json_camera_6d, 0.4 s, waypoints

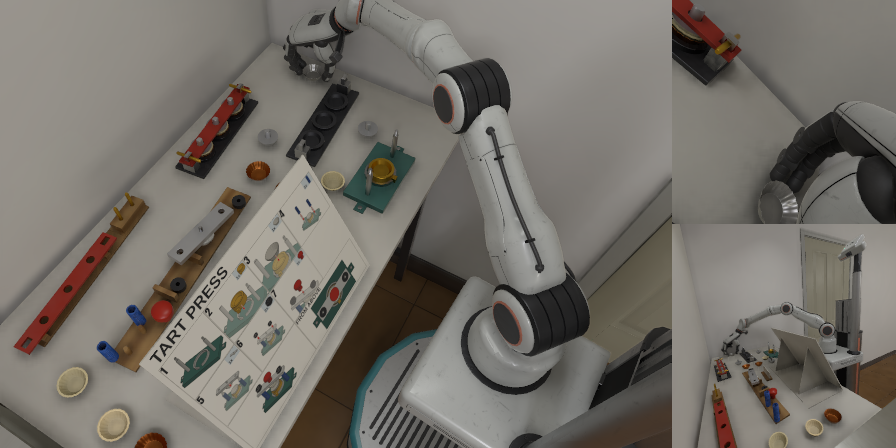R -60 -396 1373, 3 40 92, -90 -39 20, 51, tips 21 30 177, 33 101 178, 9 103 178, -14 57 93, -30 55 84. Base. Camera 973, 2 -53 -84
{"arm": {"position": [-0.060, -0.396, 1.373], "rotation": [-0.442, 0.829, -0.342, -0.896, -0.395, 0.202], "gripper": 0.051, "thumb": [0.021, 0.030, 0.177], "index": [0.033, 0.101, 0.178], "middle": [0.009, 0.103, 0.178], "ring": [-0.014, 0.057, 0.093], "little": [-0.030, 0.055, 0.084]}, "base": [0.000, 0.000, 0.000]}

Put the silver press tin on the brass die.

{"arm": {"position": [-0.060, -0.396, 1.363], "rotation": [-0.435, 0.832, -0.345, -0.900, -0.388, 0.199], "gripper": 0.035, "thumb": [0.021, 0.034, 0.176], "index": [0.033, 0.099, 0.177], "middle": [0.009, 0.101, 0.177], "ring": [-0.014, 0.058, 0.087], "little": [-0.030, 0.057, 0.079]}, "base": [0.000, 0.000, 0.000]}
